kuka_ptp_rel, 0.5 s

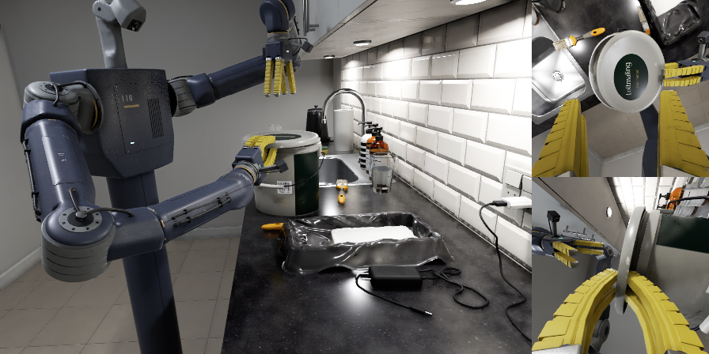R joints 59 33 -84 114 -141 -25 127, 461 106 240, -1 95 32, 0 32 -95, 6. L joints 109 45 -76 116 -117 137 27, 458 219 368, 0 0 -100, 3 -100 0, 110. Camera 877 -761 409, -43 86 -27, 90 43 -6

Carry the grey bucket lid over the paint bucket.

R: PTP_REL {A1 17.15, A2 1.78, A3 -12.12, A4 4.67, A5 -0.62, A6 13.70, A7 3.11}
R: GRIP(0.1)
